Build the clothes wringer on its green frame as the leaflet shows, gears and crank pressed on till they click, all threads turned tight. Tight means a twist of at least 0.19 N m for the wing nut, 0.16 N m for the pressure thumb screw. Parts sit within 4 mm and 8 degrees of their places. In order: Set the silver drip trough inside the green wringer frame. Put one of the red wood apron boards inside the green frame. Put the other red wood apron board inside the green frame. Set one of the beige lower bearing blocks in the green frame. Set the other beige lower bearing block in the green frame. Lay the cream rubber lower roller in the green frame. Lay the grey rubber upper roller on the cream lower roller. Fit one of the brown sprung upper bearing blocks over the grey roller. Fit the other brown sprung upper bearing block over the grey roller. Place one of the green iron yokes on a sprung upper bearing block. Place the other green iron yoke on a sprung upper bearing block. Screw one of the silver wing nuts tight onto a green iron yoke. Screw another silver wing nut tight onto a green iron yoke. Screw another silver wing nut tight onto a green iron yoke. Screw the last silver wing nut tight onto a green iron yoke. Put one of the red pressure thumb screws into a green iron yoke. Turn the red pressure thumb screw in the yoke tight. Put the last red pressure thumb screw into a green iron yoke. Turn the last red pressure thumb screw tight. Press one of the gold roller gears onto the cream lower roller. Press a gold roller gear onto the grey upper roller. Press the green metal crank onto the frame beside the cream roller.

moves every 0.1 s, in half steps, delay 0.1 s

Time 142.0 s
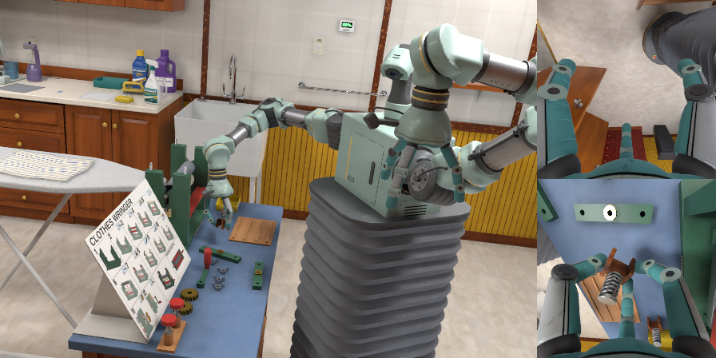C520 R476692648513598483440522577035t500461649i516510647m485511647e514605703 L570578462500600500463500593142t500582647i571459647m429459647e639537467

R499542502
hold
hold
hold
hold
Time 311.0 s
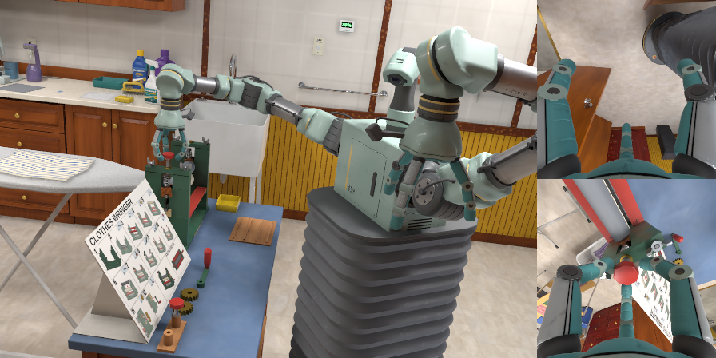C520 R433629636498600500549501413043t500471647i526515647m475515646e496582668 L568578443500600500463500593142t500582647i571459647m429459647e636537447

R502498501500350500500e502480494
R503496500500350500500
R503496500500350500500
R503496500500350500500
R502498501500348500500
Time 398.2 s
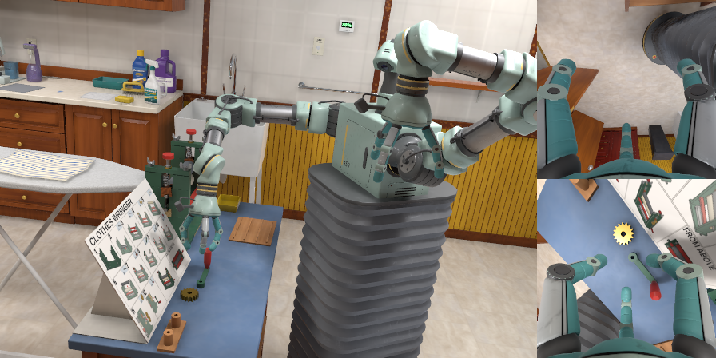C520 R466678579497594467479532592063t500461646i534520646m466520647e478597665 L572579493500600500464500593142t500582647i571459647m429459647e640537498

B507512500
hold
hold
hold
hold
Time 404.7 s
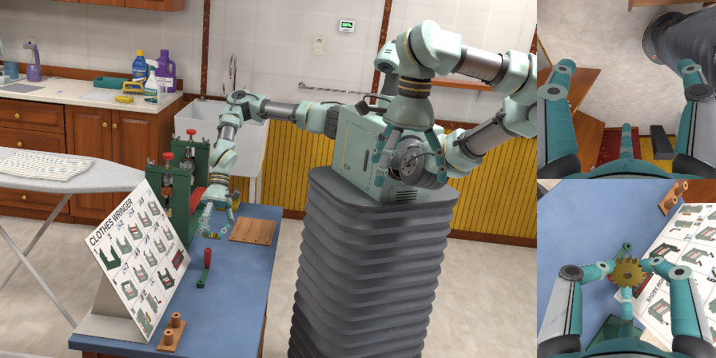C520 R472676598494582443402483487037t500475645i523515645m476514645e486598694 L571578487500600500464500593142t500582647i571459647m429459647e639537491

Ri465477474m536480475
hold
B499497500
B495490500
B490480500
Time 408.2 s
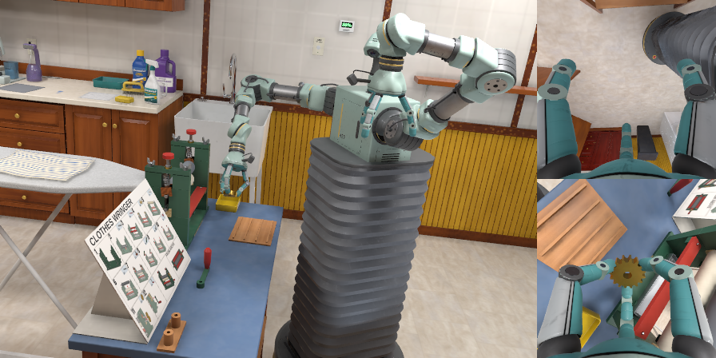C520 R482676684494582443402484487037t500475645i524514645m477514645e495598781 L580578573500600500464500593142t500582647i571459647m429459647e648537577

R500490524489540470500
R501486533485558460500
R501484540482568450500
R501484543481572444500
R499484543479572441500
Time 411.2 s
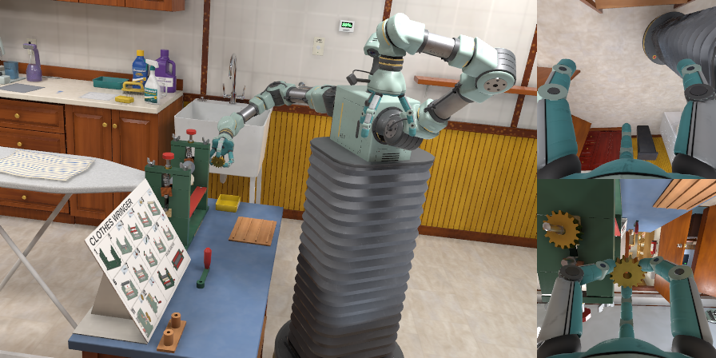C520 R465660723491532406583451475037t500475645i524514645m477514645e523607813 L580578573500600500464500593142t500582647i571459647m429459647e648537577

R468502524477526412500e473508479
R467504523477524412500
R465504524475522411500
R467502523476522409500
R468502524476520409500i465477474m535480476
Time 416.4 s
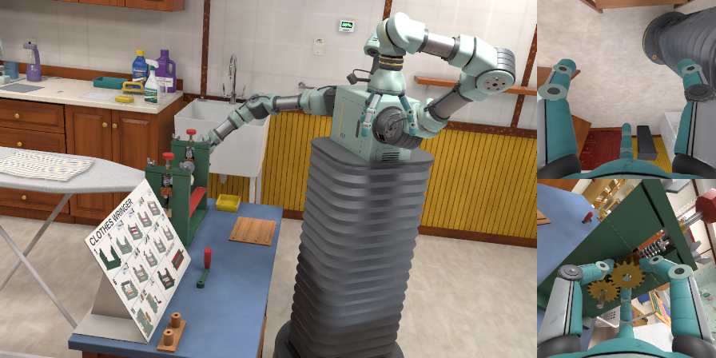C520 R442663719489502401407463509037t500475645i523512644m476513644e502618788 L580578574500600500464500593142t500582647i571459647m429459647e648537577

R505496511
hold
R504496508
hold
hold
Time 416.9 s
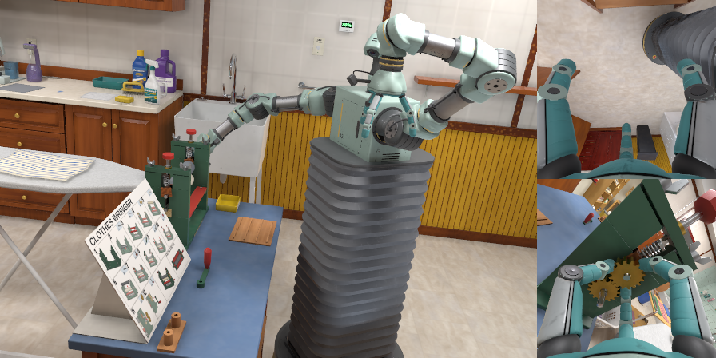C520 R442663720490502401407463509037t500475645i523513644m475513644e502618788 L580579573500600500463500593142t500582647i571459647m429459647e649537577

Rt500523489i472485484m529484484
Rt500508497i490494496m511494496
Rt500499500i501500500m500501500
Rt500498500i502501500m499501500
Rt500497500i502501500m498501500
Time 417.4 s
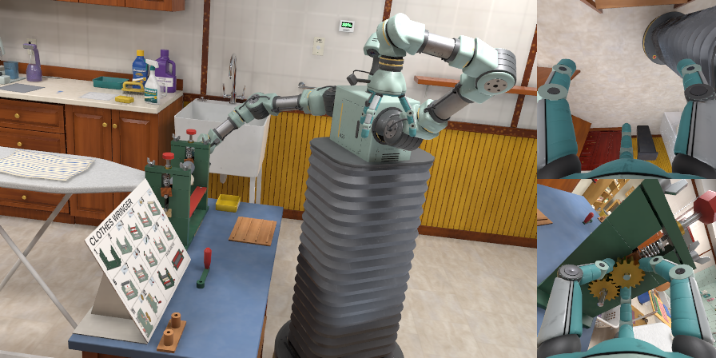C520 R442663720490502401407463509041t500473645i525514645m473514645e503618789 L580579573500600500464500593142t500582647i571459647m429459647e649537577

Rt500497500i503502500m498501500
Rt500494501i505503501m496503501
Rt500494501i505503501m496503501
Rt500495501i504503501m498502501
Rt500497500i502502501
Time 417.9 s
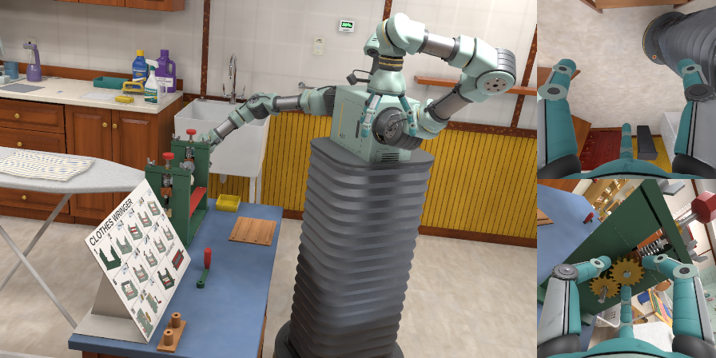C520 R442663721490502401408463509054t500466646i530517646m469517646e503618789 L580578573500600500464500593142t500582647i571459647m429459647e648537577

R505498503t500498500m499501500
R507496525500500503500
R512496545501500508500
R525492547509500526500
R537488534516498546500
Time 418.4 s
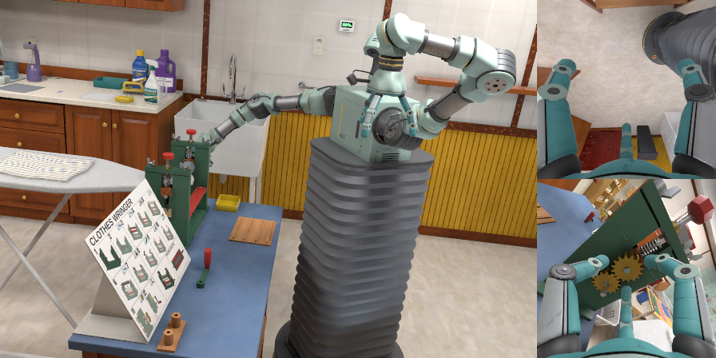C520 R443663726490502401409460509058t500463646i532518647m468518646e504618790 L580578573500600500464500593142t500582647i571459647m429459647e648537577

R553482516523494568500
R558480505528492581500
R562482495529488587500
R560486491531486588500
R556488486531482588500e537468541
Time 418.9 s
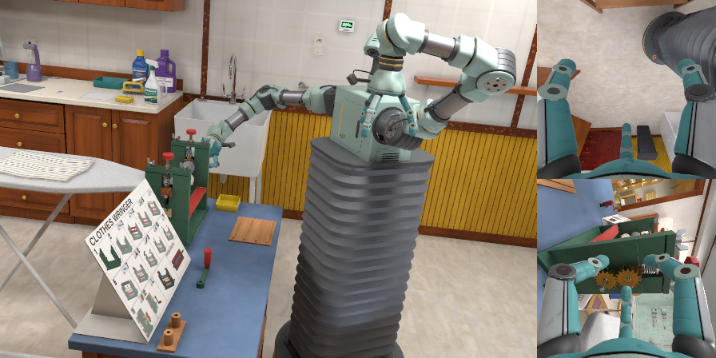C520 R454660728490515402441420494058t500463646i532518647m468518646e513611803 L580578573500600500464500593142t500582647i571459647m429459647e648537577

R554492482532480586500
R552496478532476586500
R551500473530474585500
R546504466530470585500
R542508461528468584500
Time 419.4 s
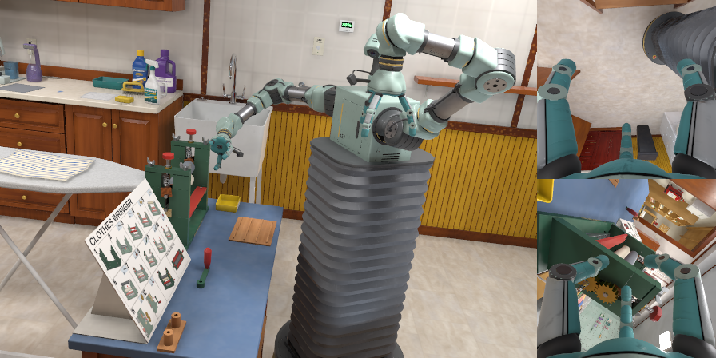C520 R465660724490531405503405469058t500463646i532518647m468518646e521605811 L580578573500600500464500593142t500582647i571459647m429459647e648537577

R539512456530466583500
R538516453531464581500
R538516451529460580500
R538516451530456578500
R538518451529454577500
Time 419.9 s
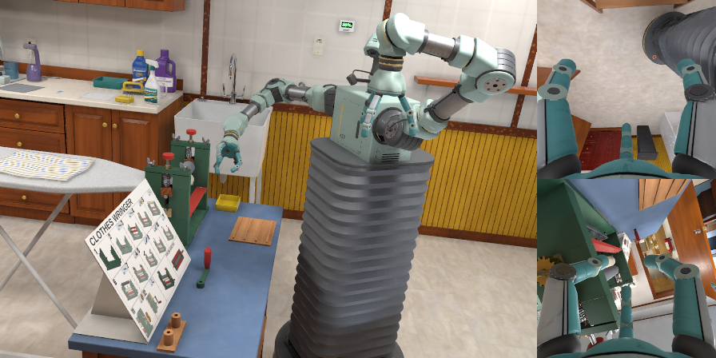C520 R473664714491546412564435460058t500463646i532518647m468518646e521604812 L580578573500600500464500593142t500582647i571459647m429459647e648537577

R538518451529452577500
R536518450528450574500e457472464
R536518450529448573500
R533516450529446570500e443454442
R532518452527444569500e437440430
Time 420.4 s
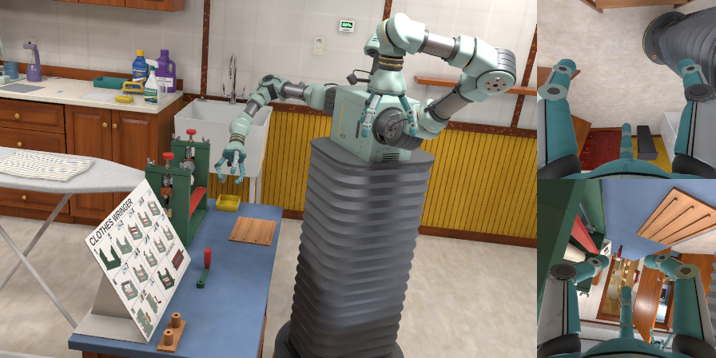C520 R480669704492560420598488482058t500463646i532518647m468518646e514600806 L580578573500600500464500593142t500582647i571459647m429459647e648537577

R527514455526446560500e439442427
R522510459523450553500e450462435
R518510461522452548500e465496453
R513512458523446551500e471522462
R510512451524440556500e468534455
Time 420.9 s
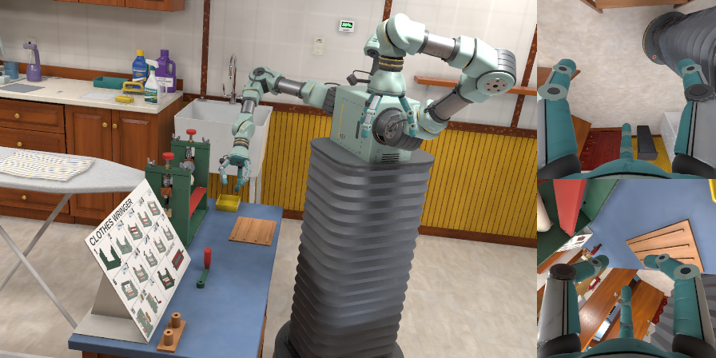C520 R485673695494571430593529521058t500463646i532518647m468518646e503591793 L580579573500600500464500593142t500582647i571459647m429459647e648537577

R504512446525432557500e461522441
R501512444525430557500e455502421
R493510441528428554500e453490410
R490508439526426553500e456488403
R485508438527424549500e460484398
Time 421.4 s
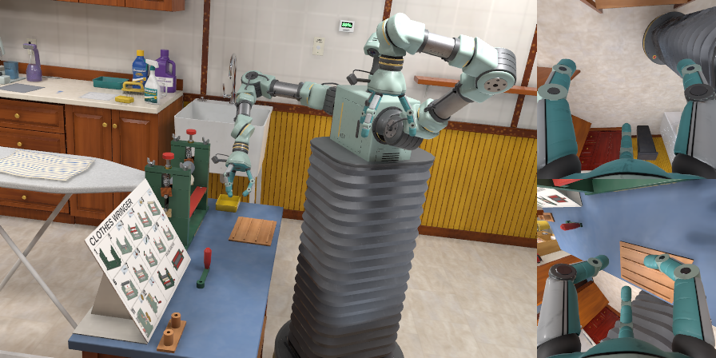C520 R485676683495581442552552568058t500463646i532518647m468518646e495594780 L580578573500600500464500593142t500582647i571459647m429459647e648537577

R484508440525422547500
R483506441526422543500e470474390
R484506447524424539500e477474398
R488506455520436531500
R490502466515450523500
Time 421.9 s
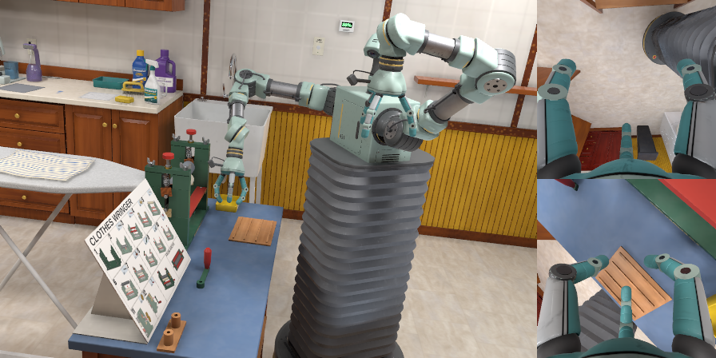C520 R481679671497590456490543590058t500463646i532518647m468518646e488590759 L580579573500600500464500593142t500582647i571459647m429459647e648537577

R496502482
R497498493503488507500
hold
hold
R502498504500500500500
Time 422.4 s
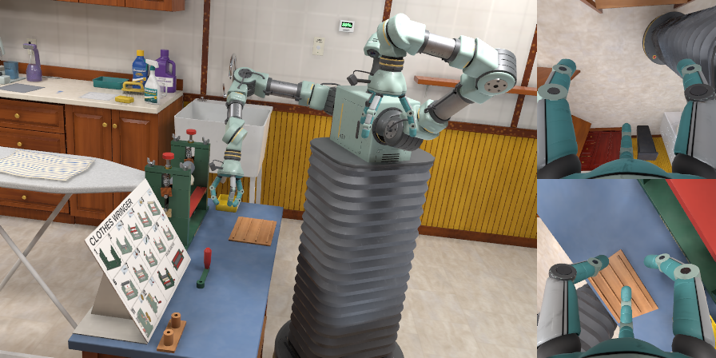C520 R480679667496592460471537588058t500463646i532518647m468518646e487587750 L580579573500600500464500593142t500582647i571459647m429459647e648537577

hold
hold
B500501500
B503506500
B508516500
B514529500
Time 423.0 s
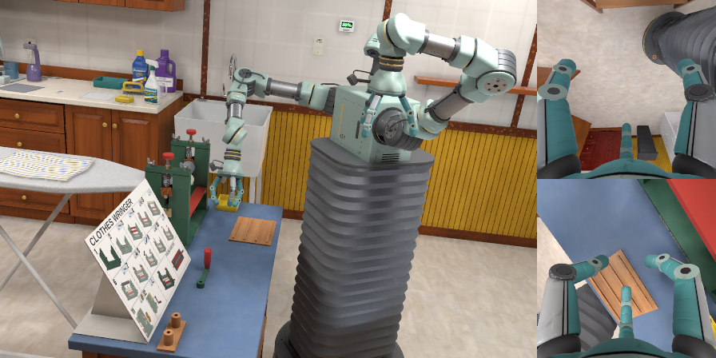C520 R480679667496592460471537588058t500463646i532518647m468518646e487587749 L580578573500600500464500593142t500582647i571459647m429459647e648537576

B519540500
B524548500
B527555500
B529559500
B530561499
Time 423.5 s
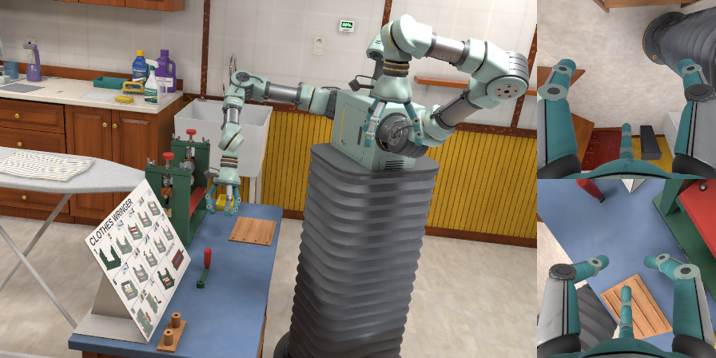C520 R478680643496592460471537588058t500463646i532518647m468518646e484587726 L578579549500600500464500593142t500582647i571459647m429459647e646537553

B530560499
B528557500
B525552500
B522545500
B518536500
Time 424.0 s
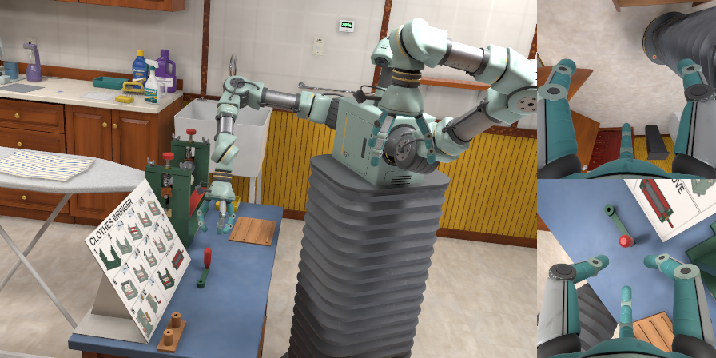C520 R475679610496592460472537588058t500463646i532518647m468518646e482587694 L575579516500600501464500593142t500582647i571459647m429459647e643537521

B512525500
B506513500
hold
hold
hold
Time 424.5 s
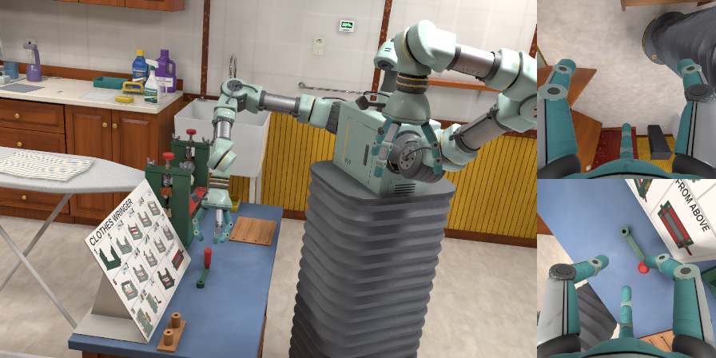C520 R474679598496592460472537588058t500463646i532518647m468518646e481587682 L574579503500600500464500593142t500582647i571459647m429459647e643537508

hold
hold
hold
hold
hold
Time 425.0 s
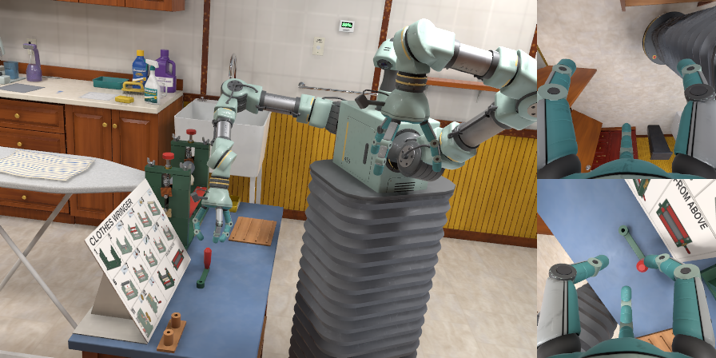C520 R474679598496592460472537588058t500463646i532518647m468518646e481587681 L574579504500600500464500593142t500582647i571459647m429459647e642537508

hold
hold
hold
hold
R500498493504486505500t500505500i496498500m504498500 L502498501
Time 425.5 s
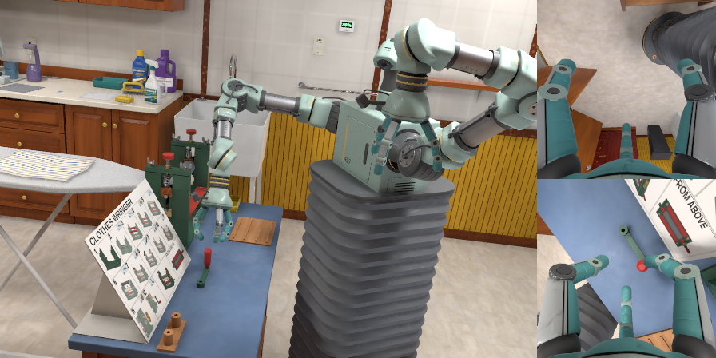C520 R474679599496592460472537588058t500463646i532518647m468518646e481587681 L574578504500600500464500593142t500582647i571459647m429459647e642537508

R496500485509470511500
R494502474515448520500t500505500i496498500m504498500e496502450
R490504466520432524500t500504500i496498500m504498500e497502432
R491508461521420525500t500504500i496498500m504498500
R489510460523416523500t500501500i500499500m501500500
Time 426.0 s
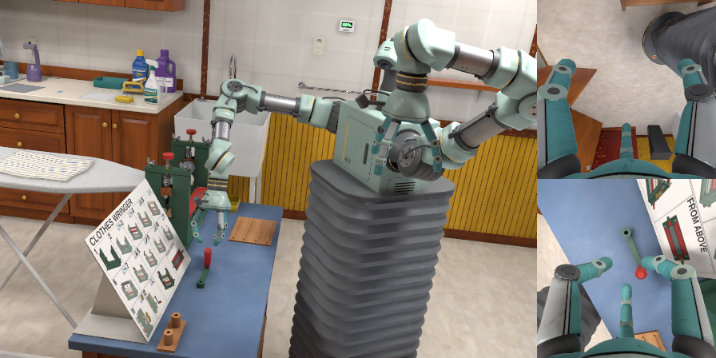C520 R473680595497594466447527581047t500469646i527516647m472516646e480587674 L574578504500600500464500593142t500582647i571459647m429459647e642537508

R491512461521414522500t500508498i490494497m509495497
R491514461522412521500t500501500i499499500m502499500
R491518464522410518500t500506498i492496497m508495498
R492522467522410513500t500497501i503502501m498501501
R492526467522410511500m497502501
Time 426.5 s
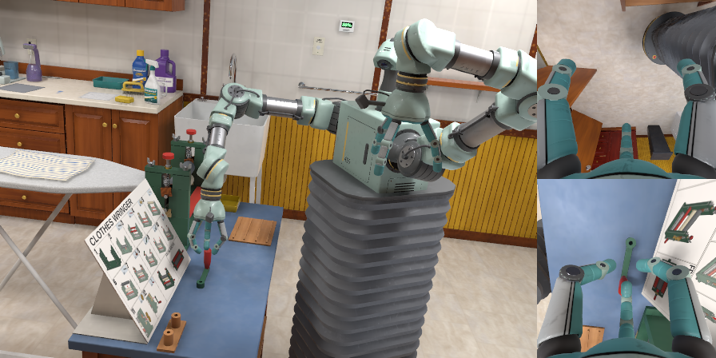C520 R470683586498598481407505535033t500475645i521512645m479512645e481587656 L574579504500600500464500593142t500582647i571459647m429459647e642537508

R493528468521412508500
R493528468520414507500i502501501m498501501
R494530474517422504500
R497534480512442501500
R499540492507466500500e512554469
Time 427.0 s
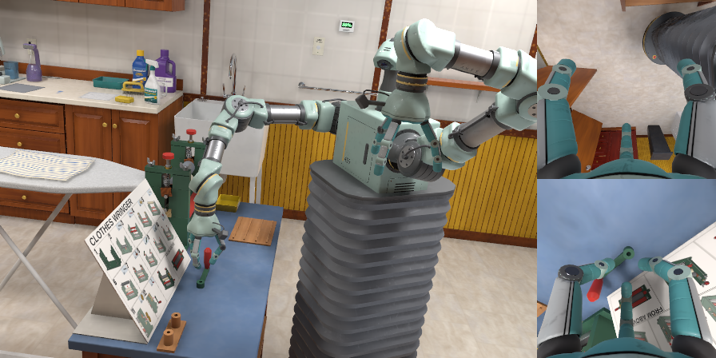C520 R468690579500600497404499473040t500472646i524514646m476514646e485594639 L574579504500600500464500593142t500582647i571459647m429459647e642537508

R500530497e506544487
hold
hold
hold
hold
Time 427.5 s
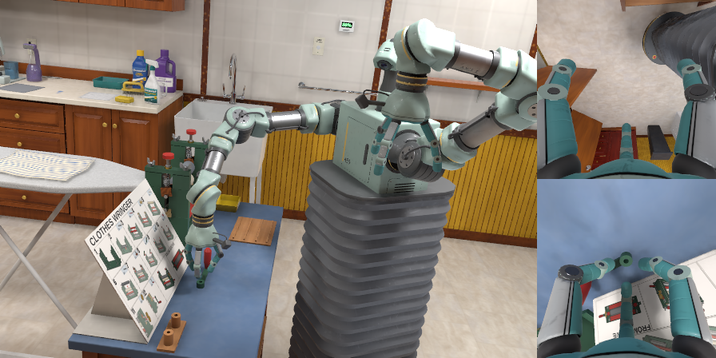C520 R468696578500600500409500459040t500472646i524514647m476514646e487600636 L574579504500600500464500593142t500582647i571459647m429459647e642537508

hold
hold
R501498506
hold
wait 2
R500496503
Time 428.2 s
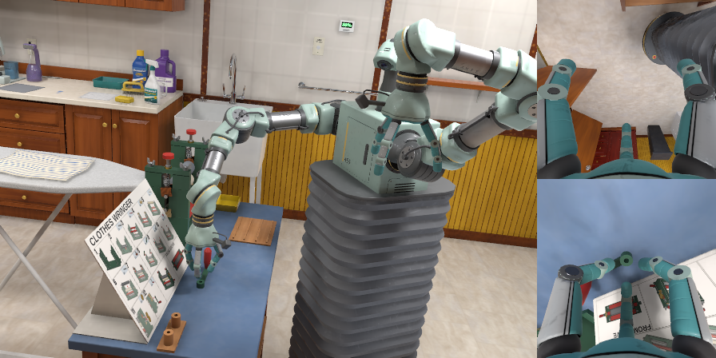C520 R468696578500600500409500459040t500472646i524514647m476514646e486600636 L574579504500600500464500593142t500582647i571459647m429459647e642537508

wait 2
R502522504
R502546504
R503562502
R502554501
R502534501
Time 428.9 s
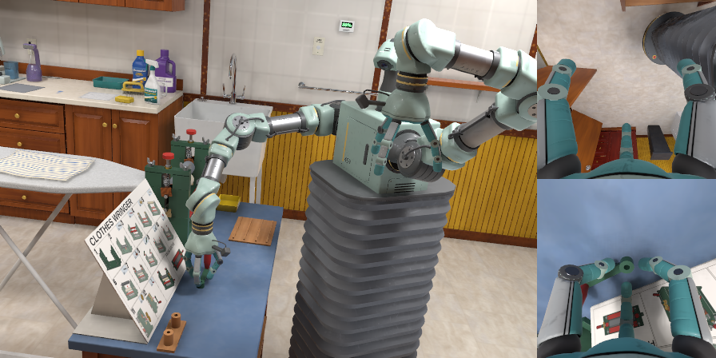C520 R468703578501600500409501459040t500472646i524514647m476514646e487605635 L574579504500600500464500593142t500582647i571459647m429459647e642537508

hold
R502502504
hold
hold
Rt500504500i496498500m503498500
Rt500511500i490494500m510494500
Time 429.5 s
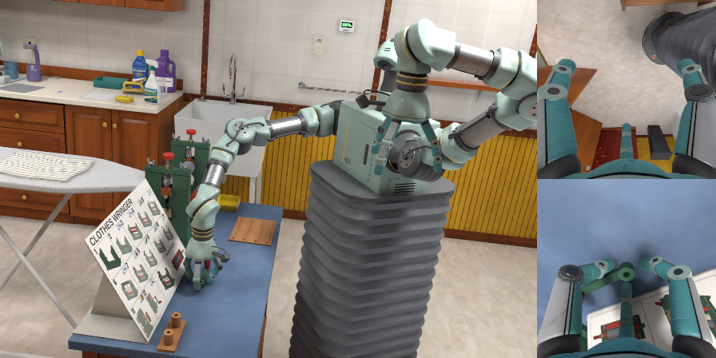C520 R468706578500600500409500459039t500472646i524514647m476514646e488609634 L574578504500600500464500593142t500582647i571459647m429459647e642537508

Rt500512500i490494500m510494500
Rt500502499i497498499m503498499
Rt500506497i491495495m508495495
Rt500511494i484491491m514492491
R500492503t500513495i484491491m515492492
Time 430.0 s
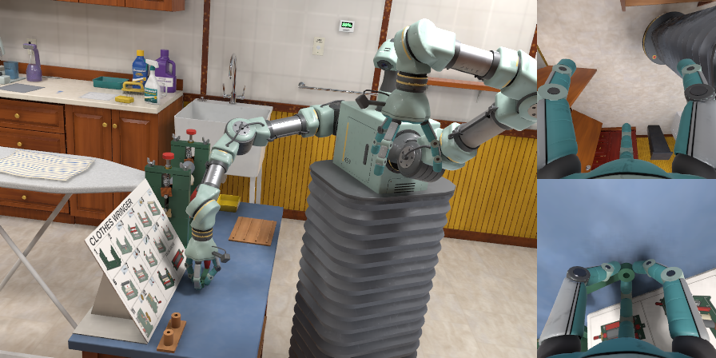C520 R468706578500600500409500459019t500482645i515509645m485508645e488609634 L574579504500600500464500593142t500582647i571459647m429459647e642537508

R502472504t500509496i488493494m511494495
R501450506497500500500
R500438517489500502500
R497440528482500502500i489493494
R497458528483500503500
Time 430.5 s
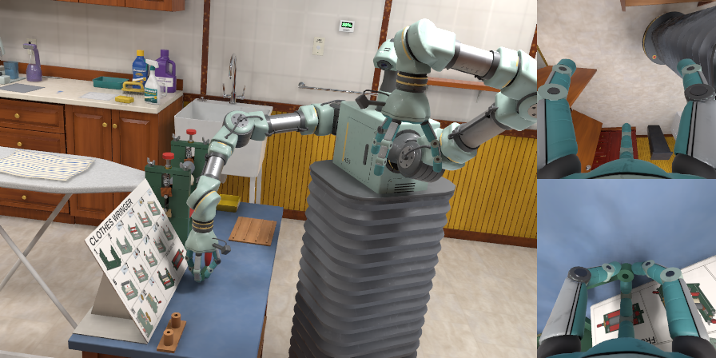C520 R467699579500600497409498459018t500483646i514509645m485508645e486604637 L574579504500600500464500593142t500582647i571459647m429459647e642537508

R500476517t500511495i488492494m514493492
Rt500512494i486491493m517492491
Rt500514493i485490491m518491489
R502496501
hold
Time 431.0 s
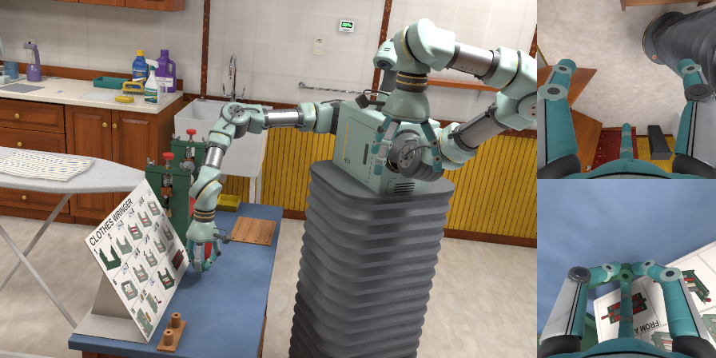C520 R467696582499600491409495459017t500483646i514508645m485508645e483599645 L574579504500600500464500593142t500582647i571459647m429459647e642537508

B498496500
B494488500
B488478501
B483468501
B479460501
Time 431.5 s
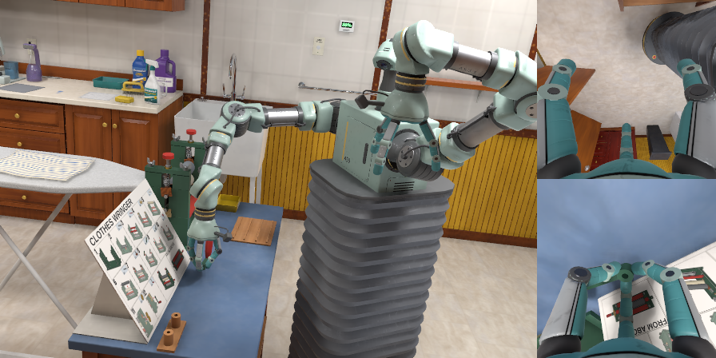C520 R468696587499600491409495459017t500483646i514508645m485508645e484599650 L575579509500600501464499593142t500582647i571459647m429459647e643537513

B476453501
B473447502
B470442502
B468439502
Ri486490492 B467437501
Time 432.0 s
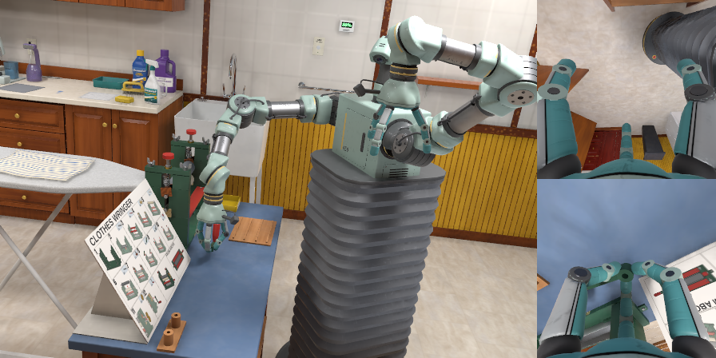C520 R471696617499600491409495458017t500483646i514508645m485508645e486599677 L579579540500600500463500593142t500582647i571459647m429459647e647537541

B467436501
B467436502
B468438502
B470442502
B473447501
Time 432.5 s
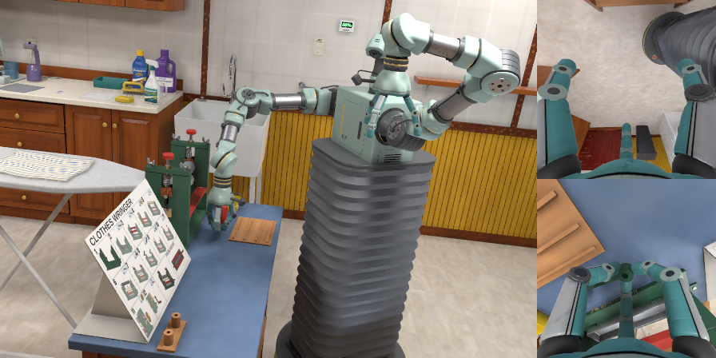C520 R475696653499600490409495458017t500483646i514508645m486508645e490599713 L583578576500600500463500593142t500582647i571459647m429459647e651537578

B476453501
B480461501
B484469501
B488478501
B493487500
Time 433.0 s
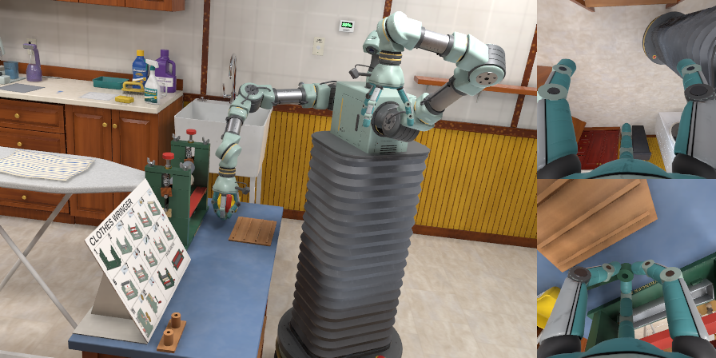C520 R477696676499600490410495458017t500483646i514508645m486508645e493600737 L585578600500600500462500593142t500582647i571459647m429459647e654537603

Rt500515492i486491493m517490490
hold
hold
hold
hold
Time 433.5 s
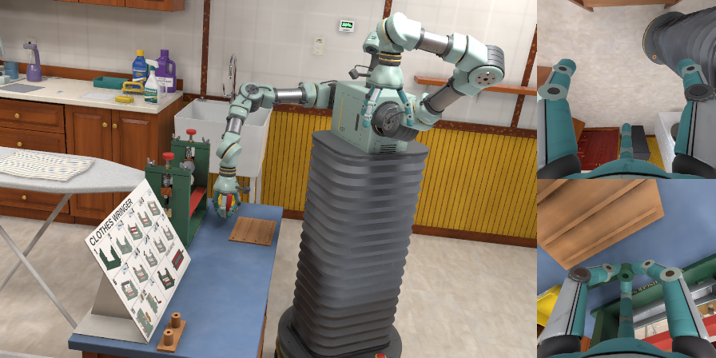C520 R478696677499600491410495458017t500483646i514508645m486508645e493600741 L586579600500600501462500593142t500582647i571459647m429459647e654537607

hold
hold
hold
hold
R506494509497516498500 L502498501
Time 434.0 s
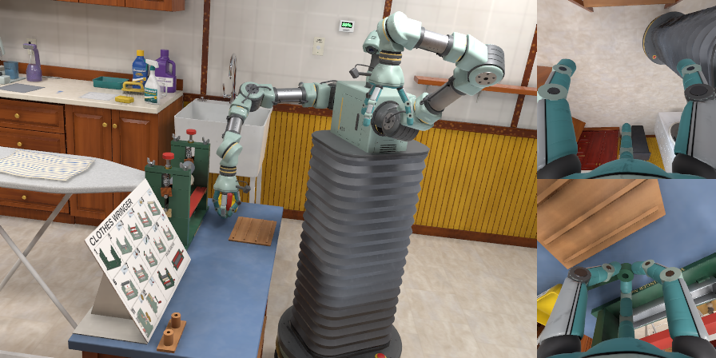C520 R478696678499600491410495458017t500483646i514508645m486508645e493599741 L586578602500600500462500593142t500582647i571459647m429459647e654537607

R511490523492536497500
R518486540485560494500
R523484551480578490500
R527484556478588487500
R528484554477592481500
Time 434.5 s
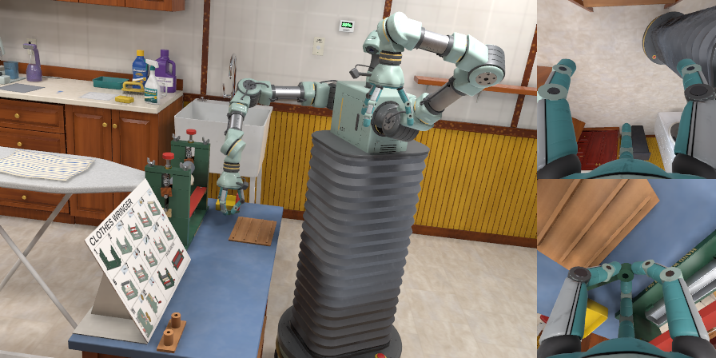C520 R480694683498598482400496492017t500483645i514508645m486508645e491597750 L586578602500600500462500593142t500582647i571459647m429459647e654537607

R526484553476592478500
R526484553476592475500
R528484554475592473500 L502498501
R529484555476590468500
R528484557476590465500
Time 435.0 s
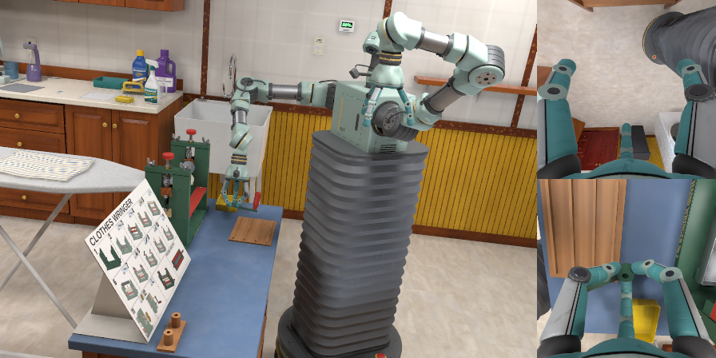C520 R486691694496594466418516555017t500483645i515508645m486508645e489599772 L586578601500600500462500593142t500582647i571459647m429459647e654537607

R527484556477588464500
R527484556475586463500
R528484554475584460500
R528484554473584456500m515488490
R528486554473582451500
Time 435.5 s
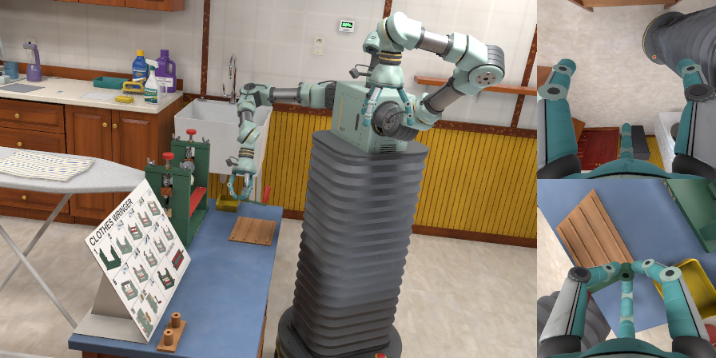C520 R491688705495588452473545585017t500483645i515508645m487509645e494609796 L586578602500600500462500593142t500582647i571459647m429459647e654537607

R525486555473580449500
R523486553473578449500e555532588
R518484550472576446500e555524581
R515486548473574444500i484493492m514487490e555520574
R505486545471572440500e554516566
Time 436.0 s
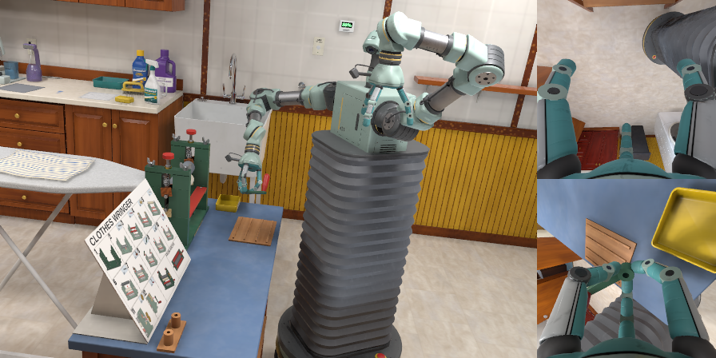C520 R496685715494578438541558570017t500483645i515508645m487509645e506617817 L586578602500600500462500593142t500582647i571459647m429459647e654537607

R497488542473570439500e550510558
R488488538472568436500e544506549
R480490535472566433500e537502541
R470490532472564433500e530500531
R460490528470562432500
